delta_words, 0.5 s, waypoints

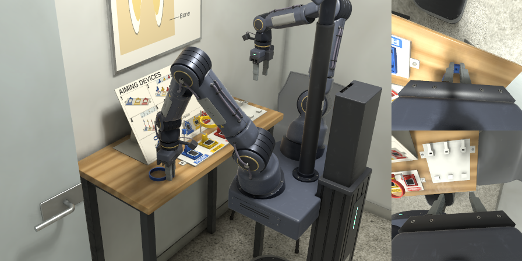R 270 811 1888, 0 100 0, 64 0 77, 60. L -89 994 1420, 0 100 0, -41 0 -91, 13. Base. Camera 1868, 0 50 87, 100 0 0

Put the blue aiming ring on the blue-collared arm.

R right 0 L up 60 away 2 ccw 34 close 13 B500500500
